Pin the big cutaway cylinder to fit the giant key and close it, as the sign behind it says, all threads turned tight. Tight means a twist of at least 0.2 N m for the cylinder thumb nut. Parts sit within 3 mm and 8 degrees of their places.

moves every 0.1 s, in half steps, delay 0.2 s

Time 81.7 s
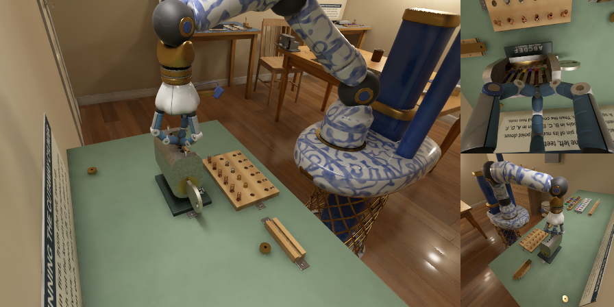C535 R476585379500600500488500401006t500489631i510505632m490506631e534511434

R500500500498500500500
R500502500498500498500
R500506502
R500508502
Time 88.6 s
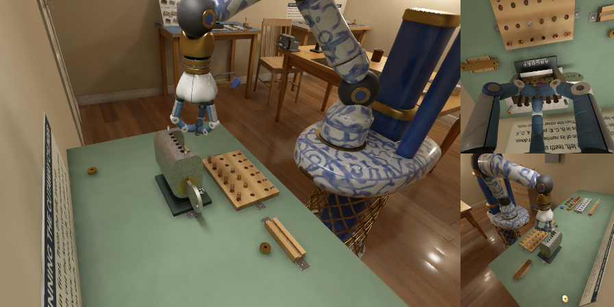C535 R483583388500600500482500402006t500489631i510505631m490506631e543503444

R472518484
R489518494
hold
hold
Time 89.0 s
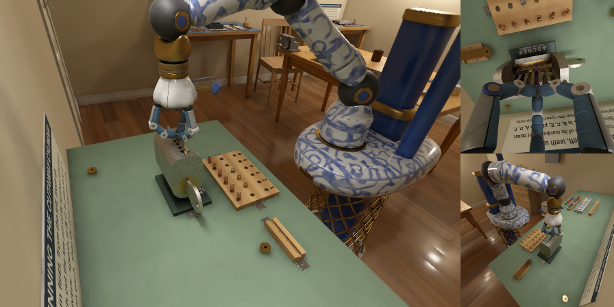C535 R474585383501600500481500402006t500489631i510505631m490506631e535511436

hold
R500500500
R500504500
R500508500500500502500
R500508502
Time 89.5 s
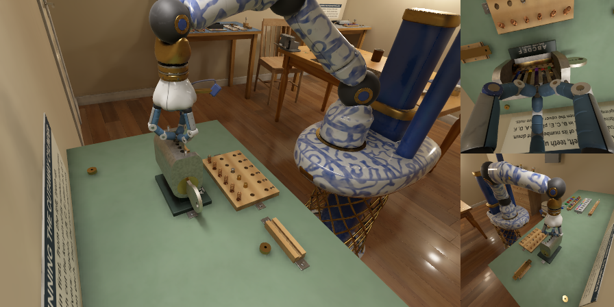C535 R474585383500600500481500402006t500489631i510505631m490506631e534511436

R500508502
R500508500m507495495
R500510500
R500512500
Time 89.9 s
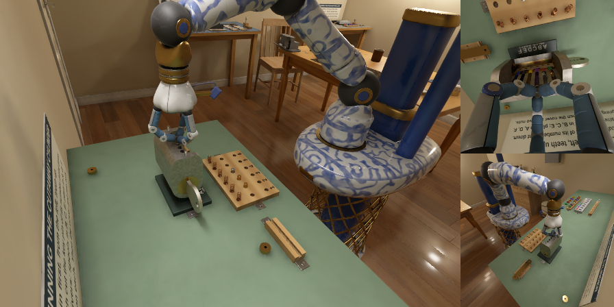C535 R474587383499600499481499402006t500489631i510505631m490506630e534511437

R498500500
R498496500m506496497
hold
hold
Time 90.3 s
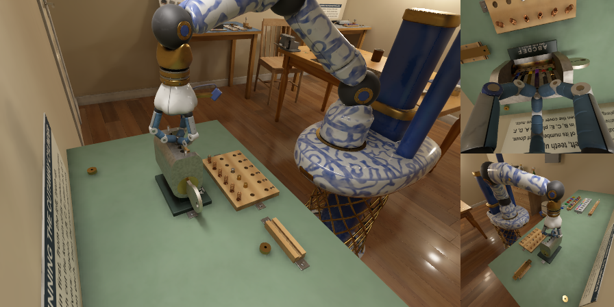C535 R474587383499600499481499402006t500489631i509506631m490505630e534511437

hold
hold
hold
R500500500500500498500
R500502500
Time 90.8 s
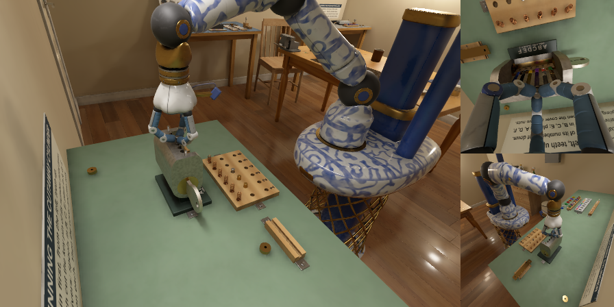C535 R474587383499600499481499402006t500489631i509506631m490505631e534511436

R500506500
R500508500
R498508500
R498508500t500504497i495496496m505497497
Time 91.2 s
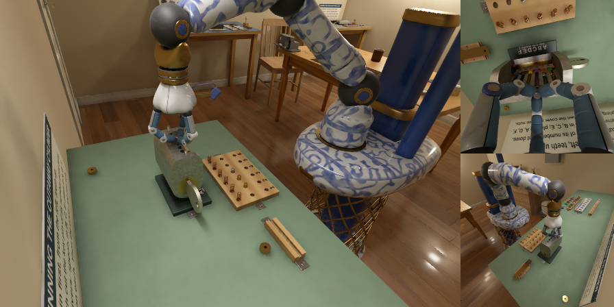C535 R474587383500600500481500402006t500489631i509506631m490505631e534511436

Rt500500499i499499500m501500500
R502502500t500498501i502501501m499501501
Rt500497501i503502501m498502501
Rt500497500i503502500m497502500
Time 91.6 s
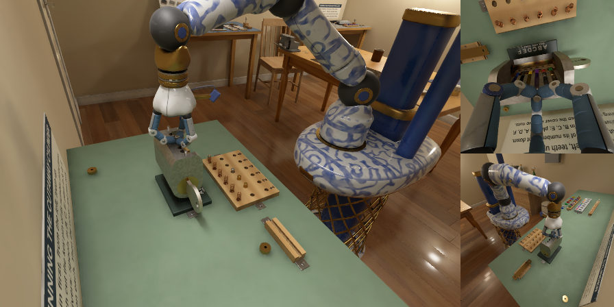C535 R474589383500600500481500402003t500490630i508505630m491504630e534512436

Rt500498500
Rt500498501i502501501m498501501
Ri502501501m499501501
hold
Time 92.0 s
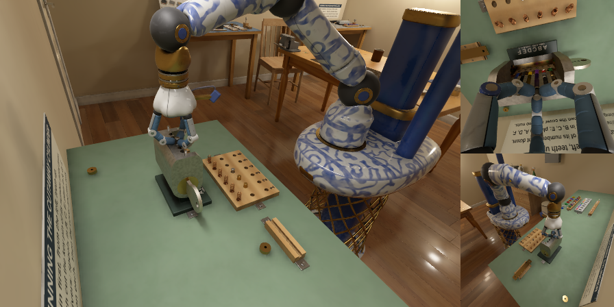C535 R474589383500600500481500402011t500487631i511507631m488506631e534512436

R500500500t500499501
Ri501500501
Rm499501501
Rt500499500
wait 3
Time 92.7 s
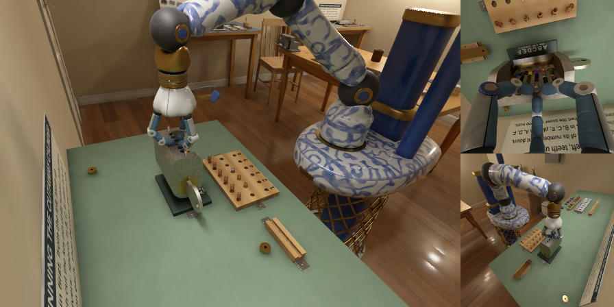C535 R474589383500600500481500402015t500484633i513508633m486508633e534512436

R502500500
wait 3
R498500500t500498500i502501500m499501500
R496500497t500503500i498499500m502499500
Rt500505500i496498500m504498500
hold
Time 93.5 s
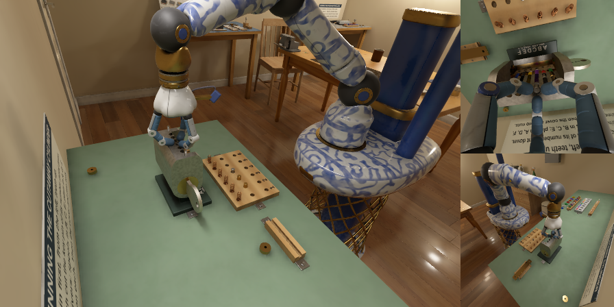C535 R474589383500600500481500402016t500484633i514508633m486508633e534512436

Rt500505500i495497500m504498500
Rt500504500i495497500m504497500
Rt500505500i495497500m504497500
Rt500505500i495497500m504497500
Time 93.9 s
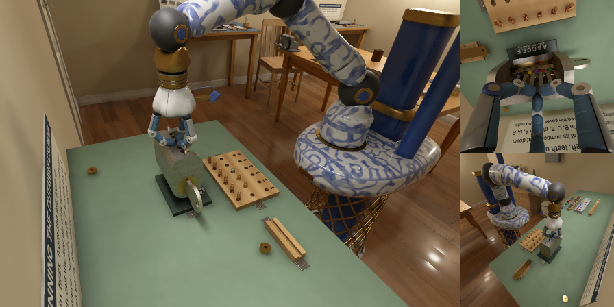C535 R473589382500600500481500402006t500489633i510506633m490506633e533512436

Rt500501499i499499499m501500499
Rt500502498i497498497m503499497
Rt500499498i500500498m500500498
Rt500494499i505503499m496503499
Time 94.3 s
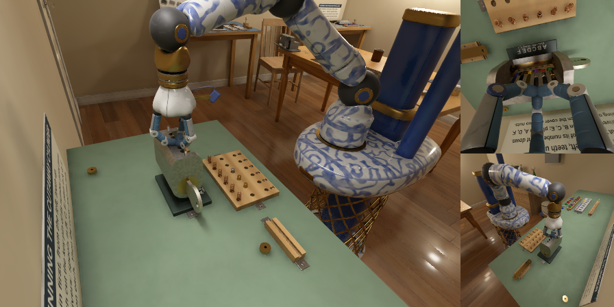C535 R474589382500600500481500402000t500492634i506504634m492504634e533512436

Rt500491500i508504500m493504500
Ri508504500
Rm495503501
hold
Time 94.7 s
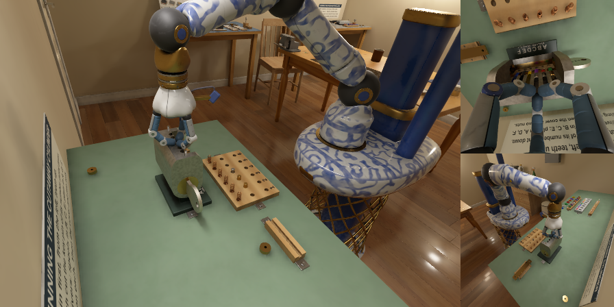C535 R473589382500600500481500402009t500487632i510506632m489506632e533512436

Rt500499500
hold
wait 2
R502486502
R507472504
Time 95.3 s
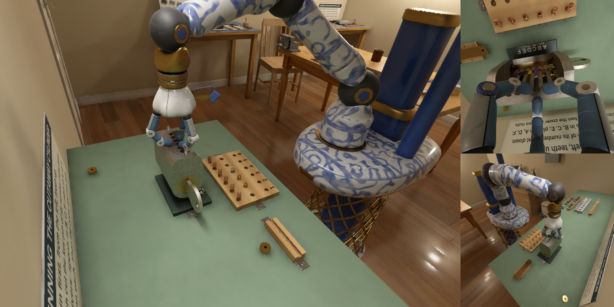C535 R473589382500600500481500402019t500483633i515509632m485509633e533512436

R522474512
R539488522
R563504533
R582520537502504498500
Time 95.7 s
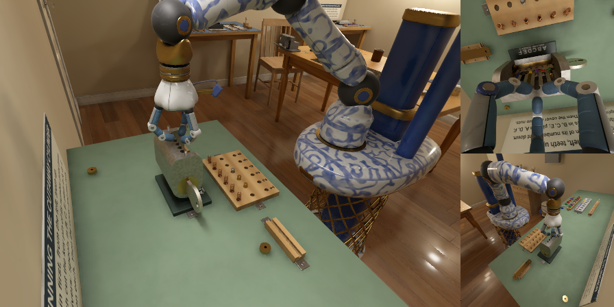C535 R475585383500600500481500402019t500483633i515509632m485509633e536509437

R590542528502512498500e550460526
R585558513500516498500
R581570504500520498500
R580572497500522500500
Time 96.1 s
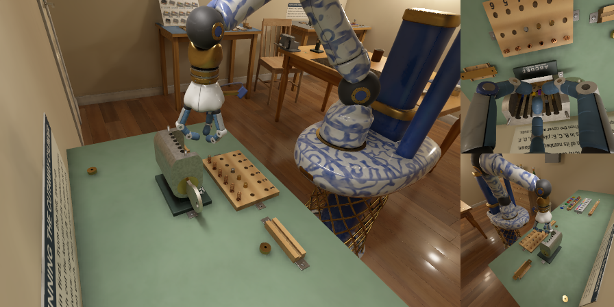C535 R491590390500600500477500403019t500483633i515509632m485509633e546500443

R580574495500522500500
R578574497500522500500
R562568498500518498500
R545560497498512498500
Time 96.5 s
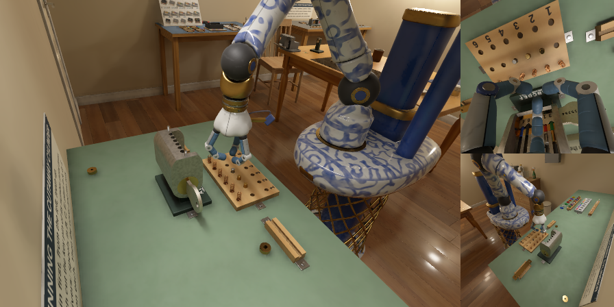C535 R508605390500600500463500407019t500482633i515509632m485509633e551496441

R525558499498506500500
R510554500500504500500
R502544500
R500532500500500500500
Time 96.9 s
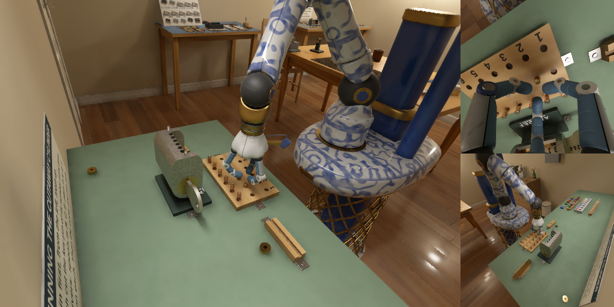C535 R518619389500600500454500411019t500482633i515509632m485509633e549497437

R500516500
R500504500
hold
hold
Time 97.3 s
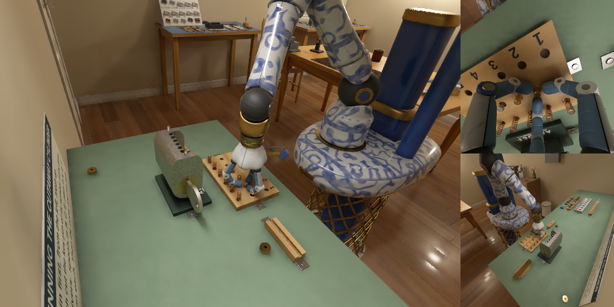C535 R519626389501600500453500412019t500482633i515509632m485509633e545501434

Rt500505500i496498500m504497500
hold
Rt500505500i496498500m505497500
Rt500504500i496498500m505497500
Rt500504500i496498500m505497500
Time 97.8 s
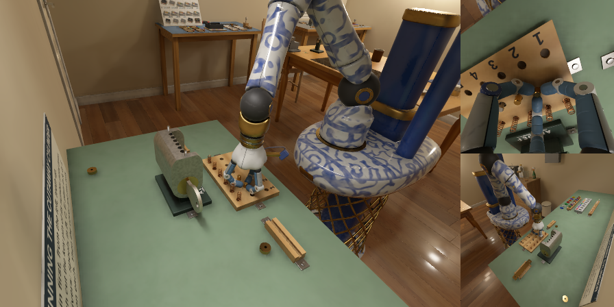C535 R519626389500600500453500412012t500487633i512507632m488507633e545501434

Rt500501499i498499499m503499498
Rt500503496i494497495m506497494
Rt500506494i490494491m510494490
R500492500t500507495e500498508
R500476500m510495493e509492514
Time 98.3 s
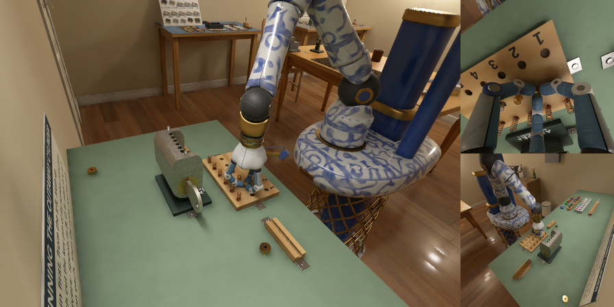C535 R519626389500600500453500412008t500488632i511506633m490506633e545501434

R498458502
R492444500500498500500
R477436504500496500500
R454430507500492500500
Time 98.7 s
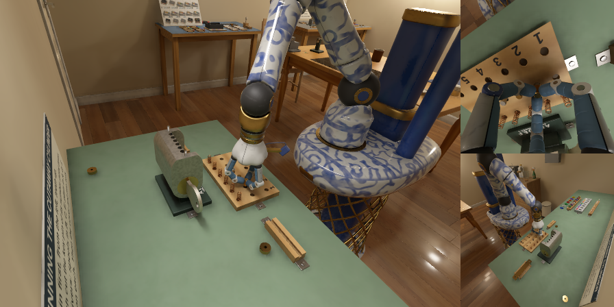C535 R518620389500600500453500412006t500489631i510506631m490505632e549498437

R435428508500488500500
R429428510500486498500
R425428510500486498500
R427428510500488500500
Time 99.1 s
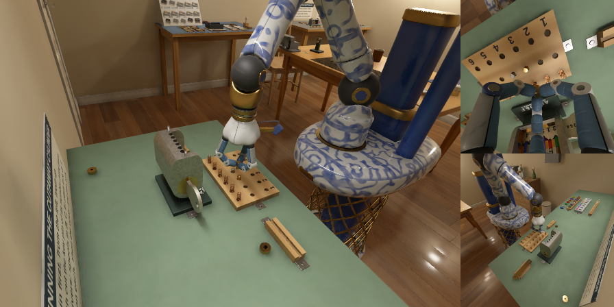C535 R510607390500600500458500409006t500489631i510506631m490505632e552496441

R423428509500488502500e479516512
R423430507500488502500
R421444497500490500500
R416464479500492500500
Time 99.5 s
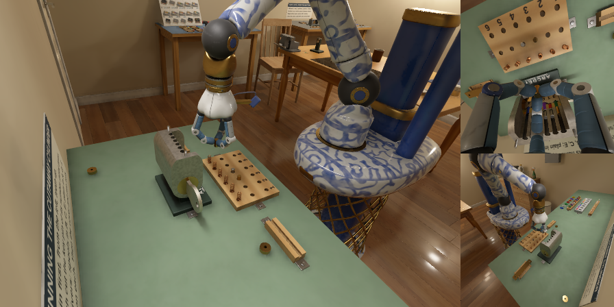C535 R494591392500600500467500406006t500489631i510506631m490505632e549498444

R422484470
R435500469
R456510477
R476518485
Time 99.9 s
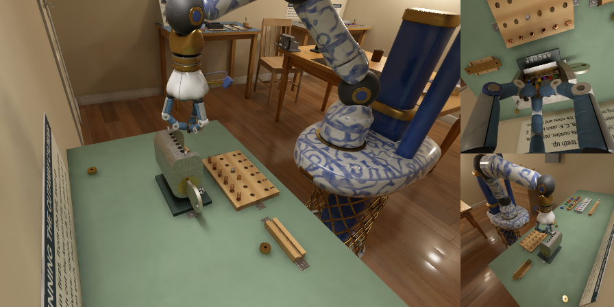C535 R478583390501600499473500404006t500489631i510506631m490505632e540506441

R493518495
hold
R500502500
hold
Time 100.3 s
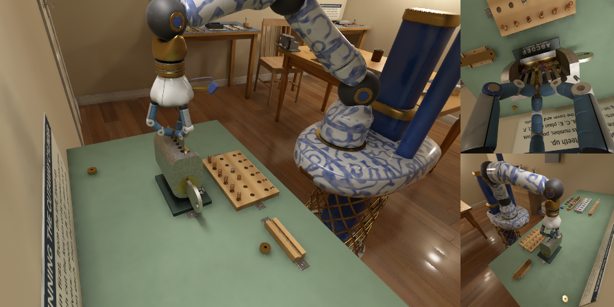C535 R472585386500600500472500404006t500489631i510506631m490505632e535511437

hold
R500502500
R500506502
R498510502
R498510500
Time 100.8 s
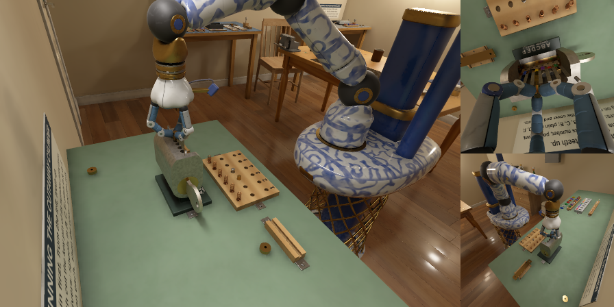C535 R472586386500600500472500404006t500489631i510506631m490505632e535511437

R500508500t500503498i495497497m505498497
R502506500t500501500i499500500m501500500
Rt500499500i501500500m499500500
R500502500t500498500i501501500m499501500
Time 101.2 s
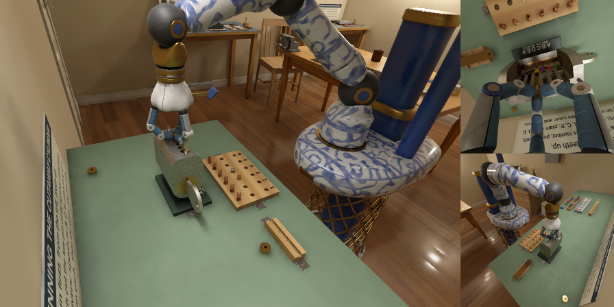C535 R472588386500600500472500404007t500489631i510506632m490505632e534511437

R500502500t500497499i502501499m498501499
Rt500497499i502501499m498501499
Rt500497500i503501500m497502500
hold
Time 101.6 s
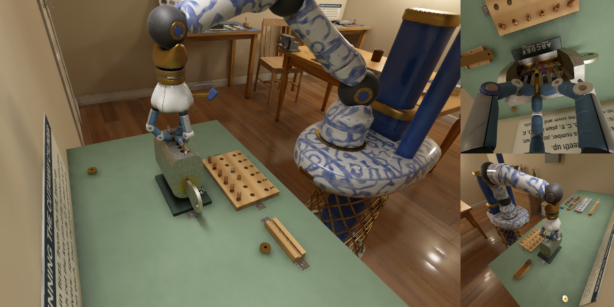C535 R472589386500600500472500404012t500486631i512507632m488506632e534511437

Rt500498501i501501501
Ri501501501
Rt500499501m499501500
R500492500
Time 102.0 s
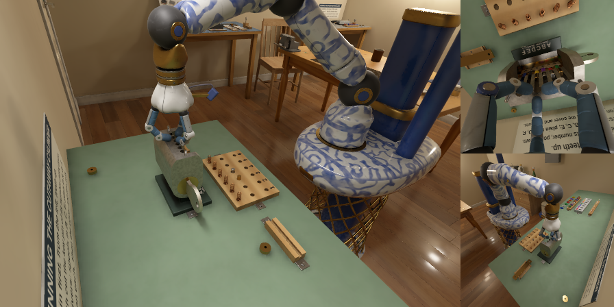C535 R472589386500600500472500404017t500483632i515508632m485508632e534511437

R502478502
R513474509
R529480516e522476523
R551496528500498500500
R570510540500496500500
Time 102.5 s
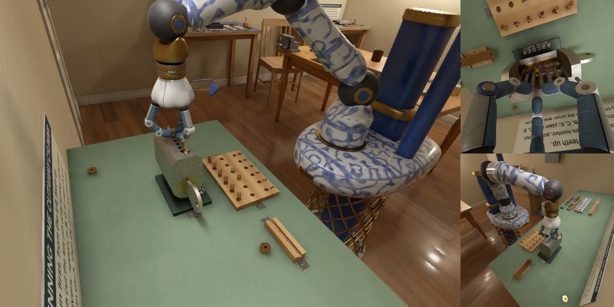C535 R473585387500600500472500404019t500482633i515508633m485509632e536510438

R574522539500488500500
R563532533500480498500
R550540524500472498500
R543546521500466498500
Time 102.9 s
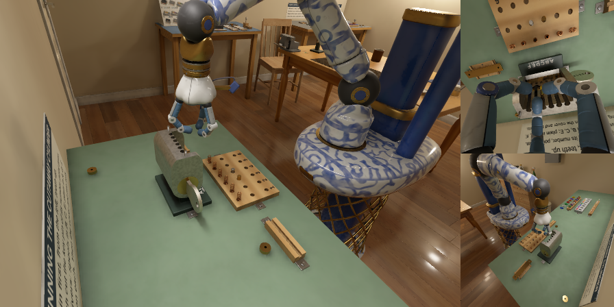C535 R487588395499600500478499402019t500482633i515508633m485509632e547500446

R541548518500464498500
R539550518500464498500e502506523
R537548518500464500500e499506524
R539548518500462500500
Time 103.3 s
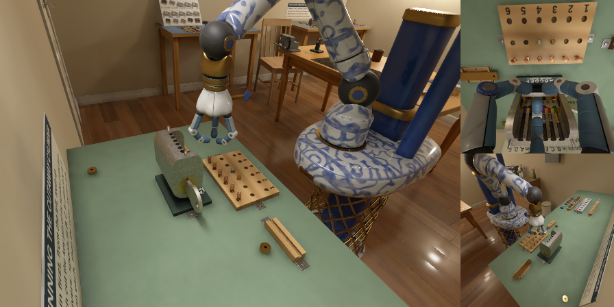C535 R496596399500600500499500400019t500482633i515508633m485509632e549499449

R540548516500462500500
R540548516500464500500
R534546515500470500500
R526546511500476500500
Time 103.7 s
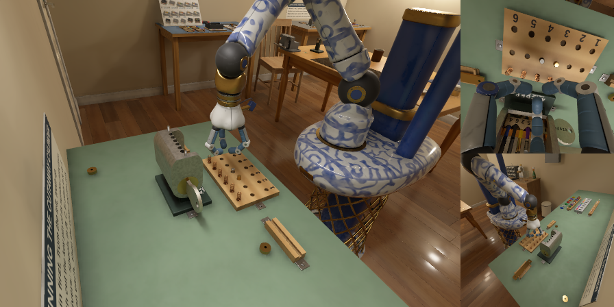C535 R504607402500600500526500404019t500482633i515508633m485509632e549500454

R517548507500484498500
R507550504
R504548503500498500500
R500538500
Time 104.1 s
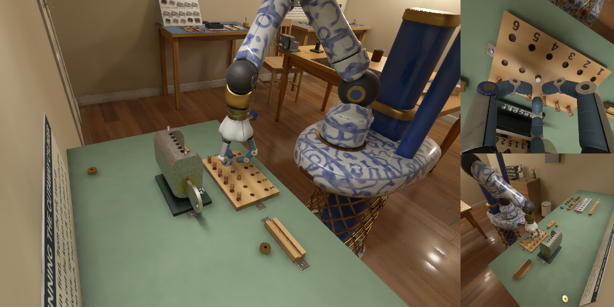C535 R510617405500600500543500410019t500482633i515508633m485509632e547502455

R500524500
hold
hold
hold
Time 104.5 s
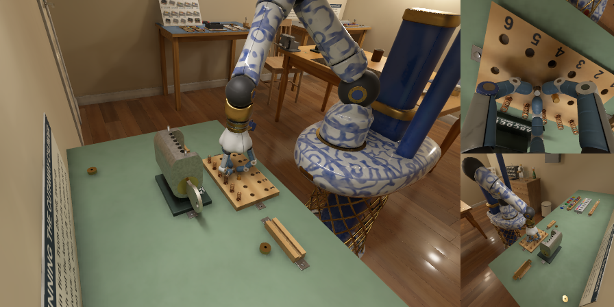C535 R510625405500600500544500410019t500482633i515508633m485509632e542506454

Rt500505500i496498500m504498500
hold
Rt500505500i496498500m504498500
Rt500504500i495498500m504498500
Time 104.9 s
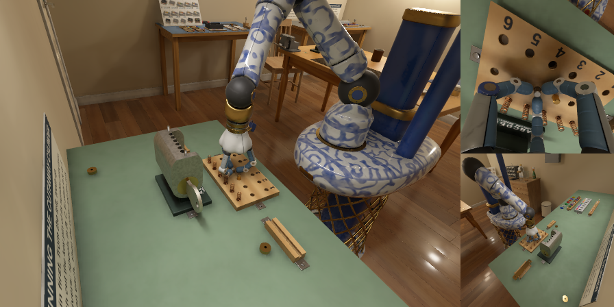C535 R510626405500600500544500410013t500486633i513507633m487507632e542506454

Rt500504500i496497500m504498500
Rt500501499i498498498m502499498
Rt500504496i494496494m506496494
Rt500507494i490495491m510494492
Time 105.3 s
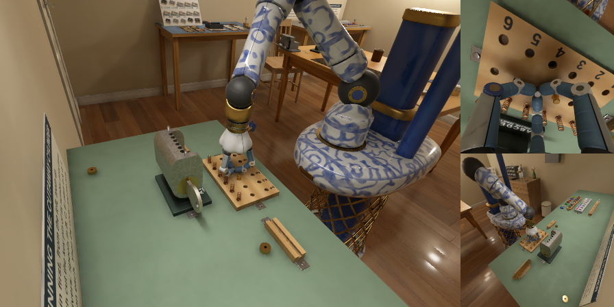C535 R510625405500600500544500410008t500489633i510506634m489506633e542506454

R500492500i490495492
R500474500
R498456500500502500500e524484513
R492442498500506500500
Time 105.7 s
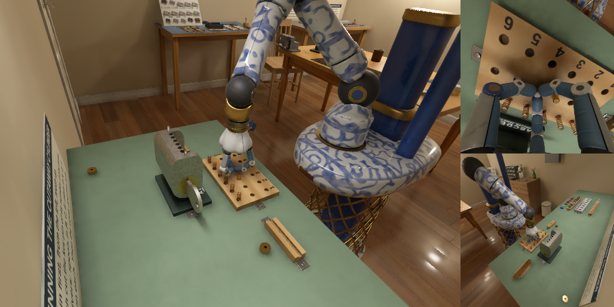C535 R510623405500600500544500410006t500489632i510505631m490506631e543505454

R483440495500514500500
R471442490500524500500
R462446488500530500500
R456444487500534500500
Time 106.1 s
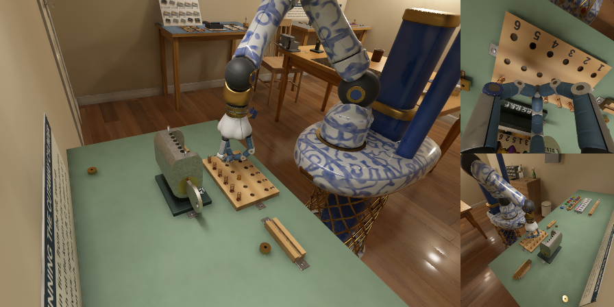C535 R507612404499600500537500407006t500489632i510505631m490506631e548501455

R454442487500538500500
R454442487500538500500
R454442487500536500500
R452442486500536500500
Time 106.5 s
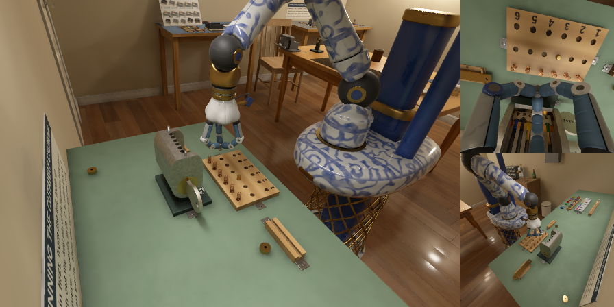C535 R498600402500600500513500401006t500489632i510505631m490506631e549499452

R454444487500536500500
R456446485500534500500e485508485
R449454480500528500500
R432468470500522502500
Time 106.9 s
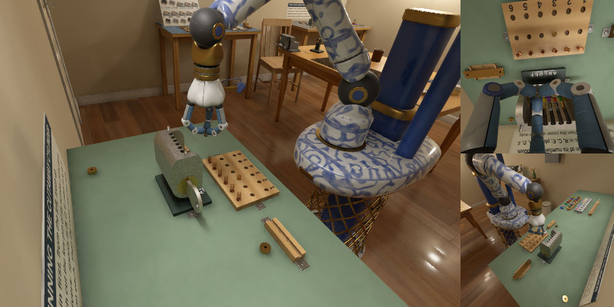C535 R488588399500600500486500401006t500489632i510505631m490506631e548499448

R428484463500514502500
R434496465
R454508475
R474518485
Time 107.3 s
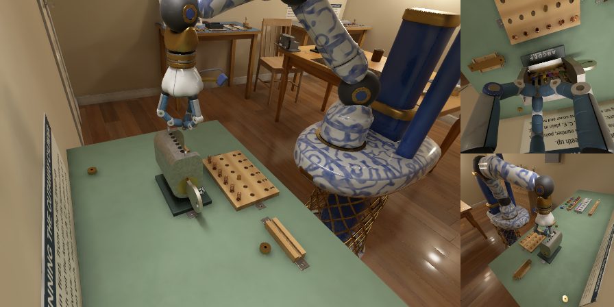C535 R475582393500600500472500404006t500489632i510505631m490506631e540505443

R491518494
hold
hold
hold
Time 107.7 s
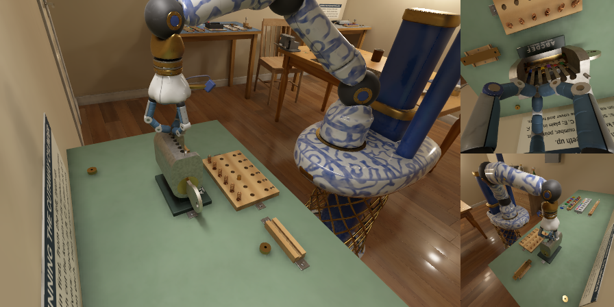C535 R470585390500600500472500404006t500489632i510505631m490506631e534511438

R498500500
R498502502
R498504502
R500506502
R500510500
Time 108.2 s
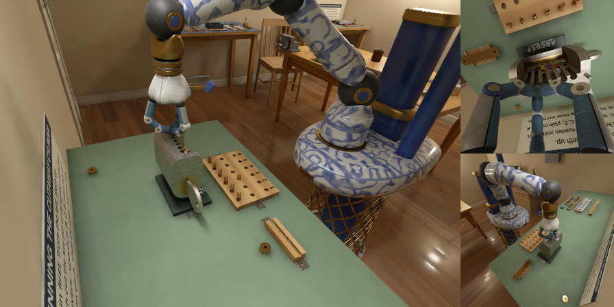C535 R470586390500600500472500404006t500489632i510505631m490506631e534511439

R500510500
R500510500i491496494m508494494
R500514500500500498500
R498500500500500500500t500503498i495498498m504497498
